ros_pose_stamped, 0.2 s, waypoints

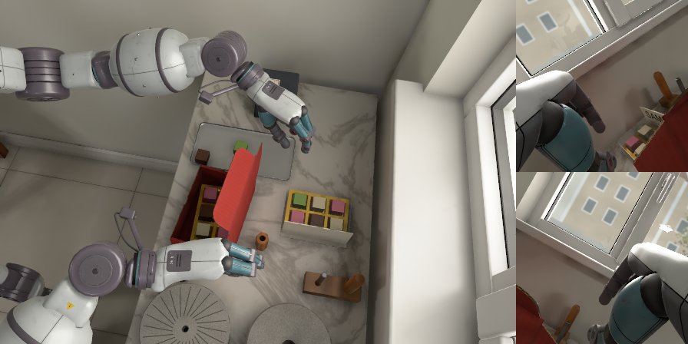R 716 234 1025, 62 26 -74, 72 19 67, 19, tips 21 30 153, 23 85 155, 9 55 93. L 728 547 974, 44 -14 -89, -87 18 -46, 18, tips 21 -31 153, 23 -84 155, 8 -54 93. Base. Camera 766 40 1792, -10 45 -89, 95 31 5
right_pose: {position: {x: 0.7162, y: 0.2343, z: 1.0247}, orientation: {x: 0.557, y: 0.748, z: 0.312, w: 0.182}}
right_gripper: {position: 0.0189}
right_thumb: {thumb_x: 0.0212, thumb_y: 0.0304, thumb_z: 0.1532}
right_index: {index_x: 0.0226, index_y: 0.0849, index_z: 0.1546}
right_middle: {middle_x: 0.0088, middle_y: 0.0546, middle_z: 0.0931}
left_pose: {position: {x: 0.7283, y: 0.5471, z: 0.9744}, orientation: {x: -0.607, y: 0.758, z: -0.199, w: 0.132}}
left_gripper: {position: 0.0180}
left_thumb: {thumb_x: 0.0211, thumb_y: -0.0309, thumb_z: 0.1533}
left_index: {index_x: 0.0231, index_y: -0.0843, index_z: 0.1545}
left_middle: {middle_x: 0.0083, middle_y: -0.0542, middle_z: 0.0929}
base: {forward: 0.0000, left: 0.0000, turn_left: 0.000}

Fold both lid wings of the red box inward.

right_pose: {position: {x: 0.7270, y: 0.2298, z: 0.9923}, orientation: {x: 0.581, y: 0.766, z: 0.236, w: 0.141}}
right_gripper: {position: 0.0179}
right_thumb: {thumb_x: 0.0209, thumb_y: 0.0316, thumb_z: 0.1531}
right_index: {index_x: 0.0224, index_y: 0.0851, index_z: 0.1546}
right_middle: {middle_x: 0.0087, middle_y: 0.0545, middle_z: 0.0928}
left_pose: {position: {x: 0.7283, y: 0.5469, z: 0.9746}, orientation: {x: -0.607, y: 0.758, z: -0.199, w: 0.131}}
left_gripper: {position: 0.0177}
left_thumb: {thumb_x: 0.0213, thumb_y: -0.0308, thumb_z: 0.1533}
left_index: {index_x: 0.0230, index_y: -0.0845, index_z: 0.1545}
left_middle: {middle_x: 0.0082, middle_y: -0.0541, middle_z: 0.0929}
base: {forward: -0.0001, left: 0.0000, turn_left: 0.000}
